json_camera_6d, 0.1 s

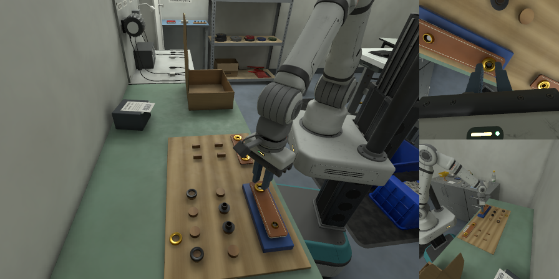R 133 108 573, -2 80 60, -62 -48 62, 20. Camera 501, 3 -80 -60
{"arm": {"position": [0.133, 0.108, 0.573], "rotation": [-0.781, 0.359, -0.511, -0.624, -0.479, 0.617], "gripper": 0.020}}

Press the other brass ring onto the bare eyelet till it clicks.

{"arm": {"position": [0.105, 0.111, 0.555], "rotation": [-0.781, 0.358, -0.512, -0.624, -0.479, 0.618], "gripper": 0.040}}
